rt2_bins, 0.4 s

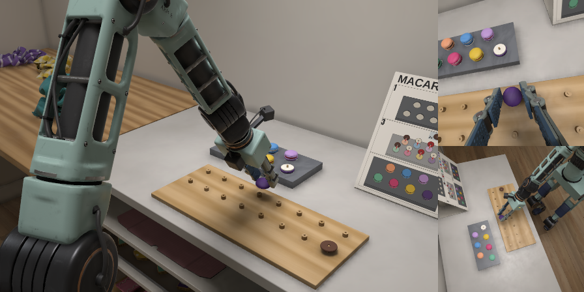R 622 -11 871, 59 -6 -80, -16 -99 -5, 36. Camera -259 -383 1421, 78 43 -44, 47 -88 -3

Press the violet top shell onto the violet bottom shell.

0 184 123 138 120 148 130 194
